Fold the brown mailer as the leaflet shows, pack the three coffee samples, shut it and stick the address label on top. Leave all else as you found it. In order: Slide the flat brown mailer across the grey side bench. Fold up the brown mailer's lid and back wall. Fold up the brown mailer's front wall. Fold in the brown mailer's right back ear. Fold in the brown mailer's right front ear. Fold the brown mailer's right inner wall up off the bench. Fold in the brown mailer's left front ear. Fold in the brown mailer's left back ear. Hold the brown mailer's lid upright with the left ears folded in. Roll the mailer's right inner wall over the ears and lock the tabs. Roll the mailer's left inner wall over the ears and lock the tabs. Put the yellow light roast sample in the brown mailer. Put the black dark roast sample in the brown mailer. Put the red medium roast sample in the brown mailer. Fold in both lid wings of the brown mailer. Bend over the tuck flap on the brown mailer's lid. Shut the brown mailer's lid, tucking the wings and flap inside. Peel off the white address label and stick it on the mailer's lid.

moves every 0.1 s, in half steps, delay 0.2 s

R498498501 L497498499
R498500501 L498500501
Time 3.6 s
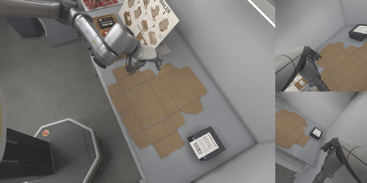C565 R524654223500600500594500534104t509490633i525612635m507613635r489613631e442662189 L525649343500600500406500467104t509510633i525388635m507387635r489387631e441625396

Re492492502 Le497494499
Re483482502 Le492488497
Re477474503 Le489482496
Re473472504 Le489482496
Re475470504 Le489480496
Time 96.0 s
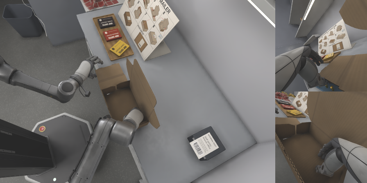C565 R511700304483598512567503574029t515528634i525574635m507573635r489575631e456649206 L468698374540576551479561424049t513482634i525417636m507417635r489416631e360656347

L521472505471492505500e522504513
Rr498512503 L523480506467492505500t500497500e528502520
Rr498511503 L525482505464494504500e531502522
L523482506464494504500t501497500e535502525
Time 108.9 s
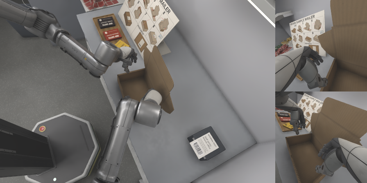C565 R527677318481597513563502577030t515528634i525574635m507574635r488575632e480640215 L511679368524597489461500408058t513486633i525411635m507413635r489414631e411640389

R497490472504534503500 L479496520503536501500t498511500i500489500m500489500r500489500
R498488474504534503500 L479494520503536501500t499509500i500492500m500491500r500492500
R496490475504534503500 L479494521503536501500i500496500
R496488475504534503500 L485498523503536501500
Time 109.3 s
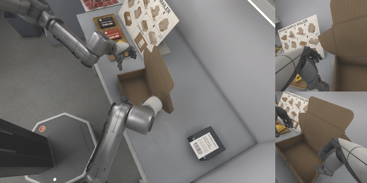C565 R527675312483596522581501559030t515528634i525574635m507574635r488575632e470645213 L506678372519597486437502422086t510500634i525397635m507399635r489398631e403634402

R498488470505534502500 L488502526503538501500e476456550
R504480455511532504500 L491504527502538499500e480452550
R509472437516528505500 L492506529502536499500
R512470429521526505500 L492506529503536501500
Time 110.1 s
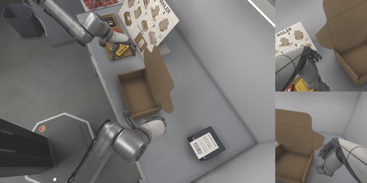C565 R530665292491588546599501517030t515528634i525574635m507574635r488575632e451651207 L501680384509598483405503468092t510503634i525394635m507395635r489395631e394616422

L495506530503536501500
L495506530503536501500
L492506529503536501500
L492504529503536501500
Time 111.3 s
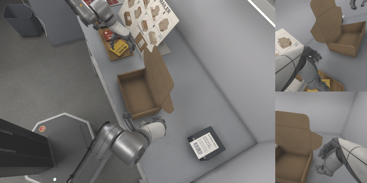C565 R530665292491588546599501516030t515528634i525574635m507574635r488575632e450651206 L498683397500599486402503522092t510503634i525394635m507395635r489395631e402589434

R501498497 L496496496
R500498496501500502500 L495496494
hold
R499500498500500500500
hold
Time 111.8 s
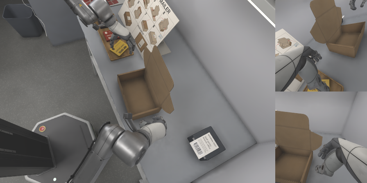C565 R530665292491588546599502516030t515528634i525574635m507574635r488575632e450651205 L498682396500599486402503522092t510503634i525394635m507395635r489395631e401589434

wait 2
Le490522494
Le474546488
Le469560482
Le469566478
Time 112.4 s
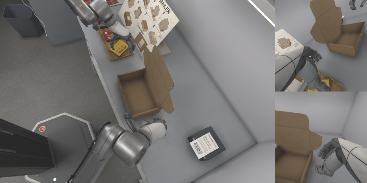C565 R530665292491588546599502516030t515528634i525574635m507574635r488575632e450650206 L498682396499599486402503522092t510503634i525394635m507395635r489395631e400591433

Le471572470
Le472576462
L499498498e476578456
Le480582447
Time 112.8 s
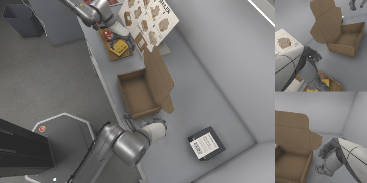C565 R530665292491588546599502516030t515528634i525574635m507574635r488575632e450651206 L498682396499599486403503522092t510503634i525394635m507395635r489395631e392605429

Le485584438
Le492582430
Le502580423
Le511578414
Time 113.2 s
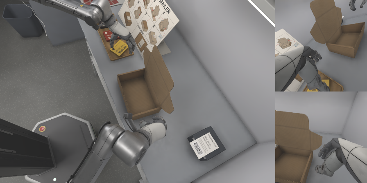C565 R530665292491588546599502516030t515528634i525574635m507574635r488575632e450650206 L498682396500599485403503522092t510503634i525394635m507395635r489395631e387622418

Le521574407
L501498497e529566402
Le538556398
Le549546397
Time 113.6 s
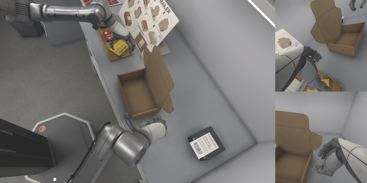C565 R530665292491588546599502516030t515528634i525574635m507574635r488575632e450651206 L498682397500599485403503522092t510503634i525394635m507395635r489395631e389643394

L501498497e550532408
Le535516445
R497498499
hold
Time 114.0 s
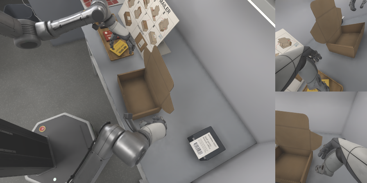C565 R530665292491588546599502516030t515528634i525574635m507574635r488575632e450650206 L497683396500599485402503522092t510503634i525394635m507395635r489395631e395650378

hold
hold
L496500511503516501500
L494504523503532501500
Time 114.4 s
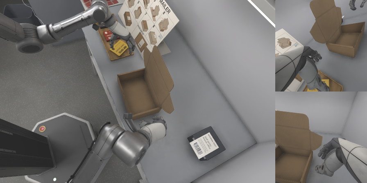C565 R530665292491588546599502516030t515528634i525574635m507574635r488575632e450650206 L498683396500599486402503522092t510503634i525394635m507395635r489395631e397650376

L494506528503536501500
L492506529503536501500
L492506529504536500500
L489510532503532501500
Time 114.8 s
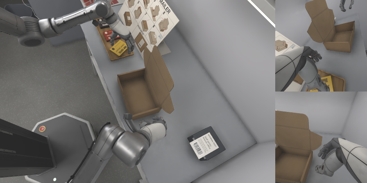C565 R530665292491588546599502516030t515528634i525574635m507574635r488575632e450650206 L497684400496599488408501540092t510503634i525394635m507395635r489395631e398646384

L486528538500518500500
L483542542500506500500
L487532527
hold
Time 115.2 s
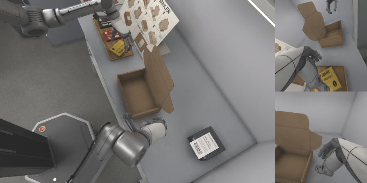C565 R530665292491588546599502516030t515528634i525574635m507574635r488575632e450650206 L495688408494599491419500559092t510503634i525394635m507395635r489395631e401641393

L497498499
hold
L497502499
L500520504
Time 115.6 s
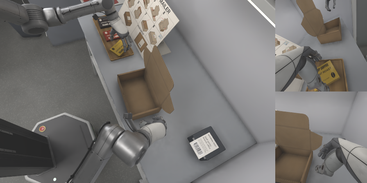C565 R530665292491588546599502516030t515528634i525574635m507574635r488575632e450650205 L493692412494599491419500559092t510503634i525394635m507395635r489395631e401640394

L501538511
L502538508
L500528500
L498514496
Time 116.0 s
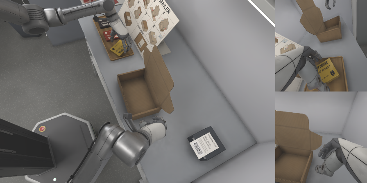C565 R530665292491588546599502516030t515528634i525574635m507574635r488575632e450650206 L493696413493599491419500559092t510503634i525394635m507395635r489395631e402640394

hold
hold
hold
Lt500497500i500502500m500502500r500502500
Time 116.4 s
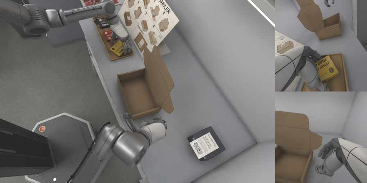C565 R530665292491588546599502516030t515528634i525574635m507574635r488575632e450650205 L494700413494599491419500559092t510503634i525394635m506395635r489395631e403640393

L501500497t501494500i500506500m500506500r500505500
Lt501491500i500509500m500509500r500508500
L501500497t502490500i500510500m500512501r500510500
Lt502490500i500510500m500513501r500511500
L498500496t501495500i500505500m500511500r500505500
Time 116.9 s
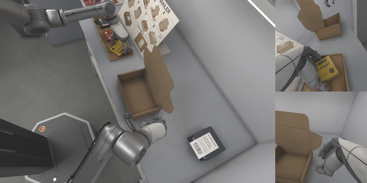C565 R530665292491588546599502516030t515528634i525574635m507574635r488575632e450650206 L494700413494599491419500559081t511497634i525401635m506399635r489400631e404640393

Lt500494500i500502500m500499500r499500500
L497502499t501487500i500503500r500501500
Lt501482500i500506500m500499500
L499498498t501483500
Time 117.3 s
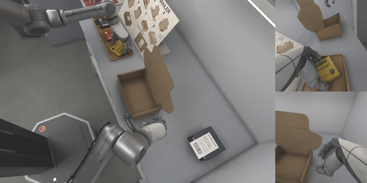C565 R530665292491588546599502516030t515528634i525574635m507574635r488575632e450650206 L495700413494599491419500559071t511495633i525407635m507407635r489407631e404640393

L498484496t501483499i499510500m500504500
L501466493t501484499
L504446480500496500500t501484499e496508491
L509436464500488500500t501484499
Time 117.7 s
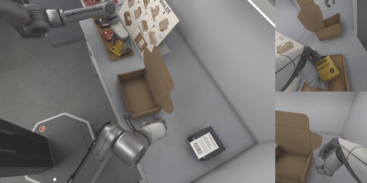C565 R530665292491588546599502516030t515528634i525574635m507574635r488575632e450650206 L494698412494599491419500559070t512491634i525406635m507405635r489405631e403640393

L511448450500478500500t500484499
L511468445500470500500t500484499
L512478443500466500500t500484499
L512480443500464500500t500484499
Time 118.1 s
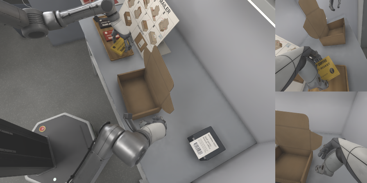C565 R530665292491588546599502516030t515528634i525574635m507574635r488575632e450651205 L496688406495599491414500551070t512491634i525406635m507405635r489405631e401643389

L512480445500464500500t500484499
L512480445500466500500t500484499e496520446
L511480445500466500500t500484499e488512468
L510478444500464500500t500484499e485508483
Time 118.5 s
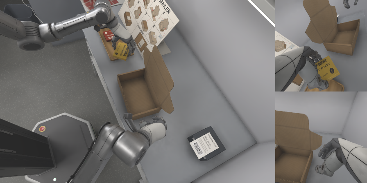C565 R530665292491588546599502516030t515528634i525574635m507574635r488575632e450651206 L499683394497599490404500527070t512491634i525406635m507405635r489405631e398650377

L510480444500464500500t500484499e489506487
L514482439500466500500t500484499e496504488
L521488427500474500500t500484499e506500495
L529494411499478498500t500484499e518496500
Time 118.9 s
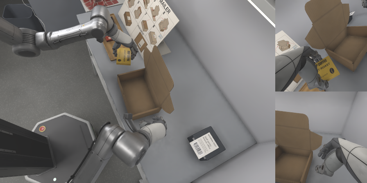C565 R530665292491588546599502516030t515528634i525574635m507574635r488575632e450650206 L502679382500599490400500499070t512491634i525406635m507405635r489405631e395652371

L533498405499480498500t500484499e529494504
L532500403500482500500t500484499e538490504
L532500403500482500500t500484499e548488503
L532500403499482498500t500484499e556484501
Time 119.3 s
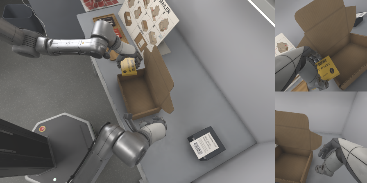C565 R530665292491588546599502516030t515528634i525574635m507574635r488575632e450650206 L509678361502599490402500479070t512491634i525406635m507405635r489405631e401651370

L537510408499488498500t500484499e562478507
L536524415t499484499e564472512
L526544440498498501500t499484499e547480510
L517560467t499484499e521494494
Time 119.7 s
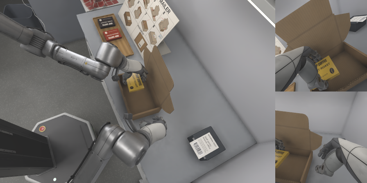C565 R530665292491588546599502516030t515528634i525574635m507574635r488575632e450650206 L517679343503600491405500469070t512491634i525406635m507405635r489405631e410648371

L508570485t499484499e503504483
L501570493t499484499e494506483
L497554499t499484499
L496536502t499484499
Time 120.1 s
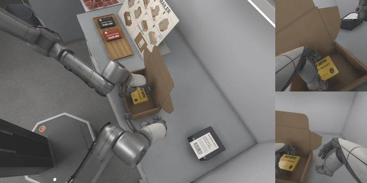C565 R530665292491588546599502516030t515528634i525574635m507574635r488575632e450650206 L521694333503600491405499468070t512491634i525406635m507405635r489405631e416647369

L497516504499500498500t499484499
L496504502t499484499
Lt499484499
Lt499484499i500510500
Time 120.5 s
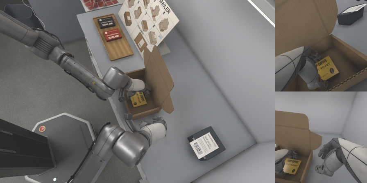C565 R530665292491588546599502516030t515528634i525574635m507574635r488575632e450650206 L522700333503599490405500468070t512491634i525406635m507405635r489405631e415647367

L498498501t499484499
Lt499484499
L497498504t499484499
Lt499484499
Lt499484499
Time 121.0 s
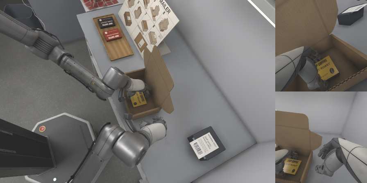C565 R530665292491588546599502516030t515528634i525574635m507574635r488575632e450650206 L521700333503599490405500468070t512491634i525406635m507405635r489405631e415647367

Lt499484499
Lt499484499
Lt499484499
Lt499492500i500505500m500502500r500501500
Lt500500501i500501500m500501500r500501500
Lt500501500i500499500m500499500r500499500
hold
Lt500499500i500498500m500498500r500498500
Lt500500499m500498500r500498500
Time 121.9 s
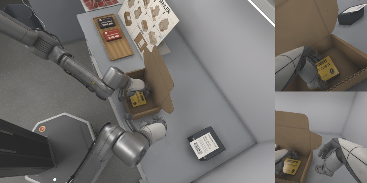C565 R530665292491588546599502516030t515528634i525574635m507574635r488575632e450650206 L521700333503599490405500468073t511494634i525405635m507405635r489405631e415647368

Lt499504500i500495500m500495500r500495500
Lt499509500i500493500m500492500r500492500
Lt499509500i500492500m500492500r500492500
Lt499505500m500496500
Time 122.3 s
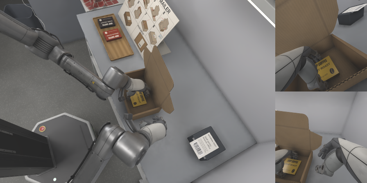C565 R530665292491588546599502516030t515528634i525574635m507574635r488575632e450650206 L521700333503599490405500468076t511495634i525402635m507402635r489402631e415647368

Li499498500
hold
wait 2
L498474501
L498434501
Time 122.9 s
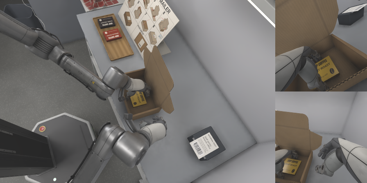C565 R530665292491588546599502516030t515528634i525574635m507574635r488575632e450650206 L521700333503599490405500468093t510503634i525395635m507395635r489394631e415647368

L492412511e509488527
L486416525
L474434547
L462454571
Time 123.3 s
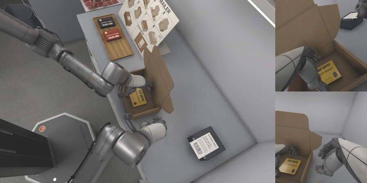C565 R530665292491588546599502516030t515528634i525574635m507574635r488575632e450650206 L521689334504599490405500468092t510503634i525395635m507395635r489394631e415646370

L458474586500492500500
L458488595501478502500e457498539
L462496595501468502500e459500530
L462500595500466500500e460502522
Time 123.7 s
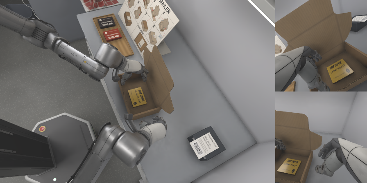C565 R530665292491588546599502516030t515528634i525574635m507574635r488575632e450650205 L513679350504599490407500463092t510503634i525395635m507395635r489394631e406645382

L465500596500466500500
L463500597501466502500
L464500594501466502500
L466504589503466501500e474498511
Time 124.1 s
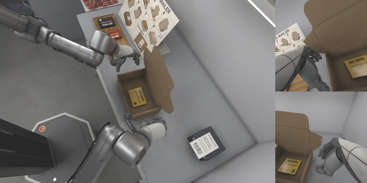C565 R530665292491588546599502516030t515528634i525574635m507574635r488575632e450651206 L506678371507599491419500441092t510503634i525395635m507395635r489394631e397646386

L468506583502464499500e479498508
L470506582502464499500e484500504
L469506581501464502500e488500504
L469506581501464502500e491500504
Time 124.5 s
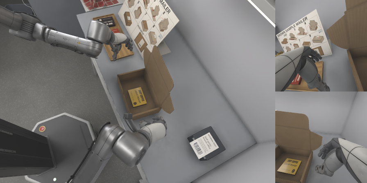C565 R530665292491588546599502516030t515528634i525574635m507574635r488575632e450650206 L499679390509599493437500422092t510503634i525395635m507395635r489394631e391646388

L469506581502464499500e493500504
L471506580502464499500e497498504
L469506581503464501500
L469506581501464502500
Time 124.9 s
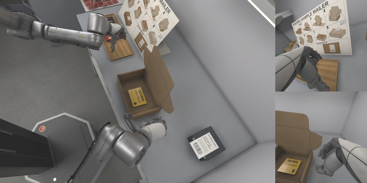C565 R530665292491588546599502516030t515528634i525574635m507574635r488575632e450650206 L492681409510599495460500408092t510503634i525395635m507395635r489394631e389645389

L469506581500464500500
L471506580502464499500e510492511
L471506580503464501500e514490515
L470504582503466501500
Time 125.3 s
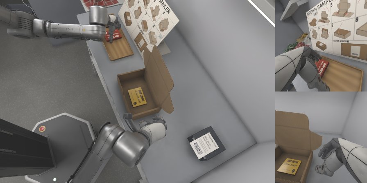C565 R530665292491588546599502516030t515528634i525574635m507574635r488575632e450650206 L486682424511599497483499401092t510503634i525395635m507395635r489394631e389645390

L470504582501466502500
L471506580500464500500
L470506578502464499500
L470504578503466501500e528482520
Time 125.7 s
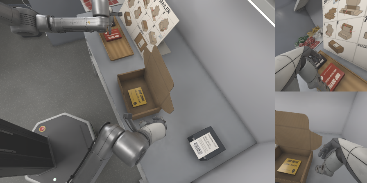C565 R530665292491588546599502516030t515528634i525574635m507574635r488575632e450650206 L480684443510599500510499400092t510503634i525395635m507395635r489394631e392643393

L473516572503474501500e522480522
L479536560
L483536542502496499500
L491516518
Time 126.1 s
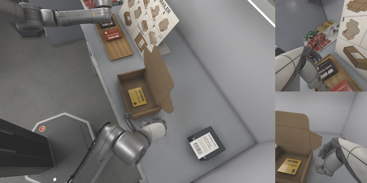C565 R530665292491588546599502516030t515528634i525574635m507574635r488575632e450650206 L474687460510599503533499406092t510503634i525395635m507395635r489394631e397640396

hold
hold
hold
hold
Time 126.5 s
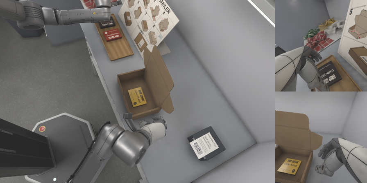C565 R530665292491588546599502516030t515528634i525574635m507574635r488575632e450650206 L472692466510599503535500406092t510503634i525395635m507395635r489394631e397639398

hold
L500498496
hold
hold
hold
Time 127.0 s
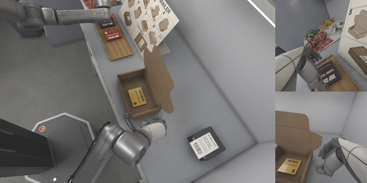C565 R530665292491588546599502516030t515528634i525574635m507574635r488575632e450650206 L472692465510599504535500406092t510503634i525395635m507395635r489394631e397639397

L504520496
L507540492500502500500
L505540493
L502528495500500500500
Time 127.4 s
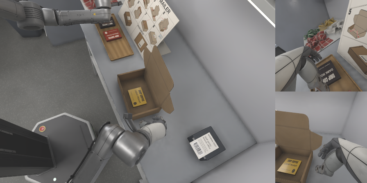C565 R530665292491588546599502516030t515528634i525574635m507574635r488575632e450650206 L473695465510599504535500406092t510503634i525395635m507395635r489394631e399639396

L498514496
hold
hold
Lm499500501
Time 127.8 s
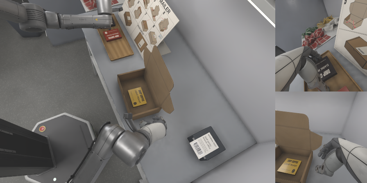C565 R530665292491588546599502516030t515528634i525574635m507574635r488575632e450650206 L474700464510599504534500406093t510503634i525395635m507395635r489394631e400640395

Lt500499500i500502500m499503501r500501500
L496500502t501496500i500505500m499506500r500505500
Lt501493500i500508500m499509500r500508500
L496500502t502490500i500510500m499512500r500510500
Lt502490500i500511500m500513501r500510500
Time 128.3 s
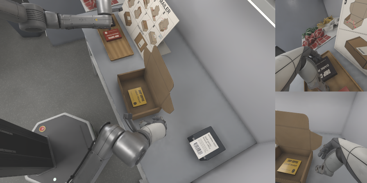C565 R530665292491588546599502516030t515528634i525574635m507574635r488575632e450650206 L474700464510599504534501406084t510499634i524400635m507398635r489399631e400640395

L498500501t502489500i500505500m500512500r500510500
Lt500502500i500499500m500505500r499500500
Lt500496500i500502500m500499500r499500500
Lt500490500i500505500m500501500
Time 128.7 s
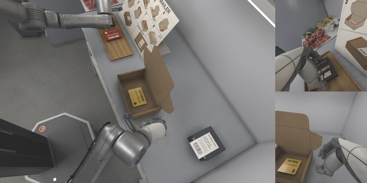C565 R530665292491588546599502516030t515528634i525574635m507574635r488575632e450650206 L473700465510599504535501406071t511494634i525407635m507407635r489407631e400639396

Lt501483500i500509500m500502500r500502500
L497498499t501484500m500504500
L499484498t501484500i499509500m500505500
L501466493t501485499r500503500
L505446475500506500500t501485499
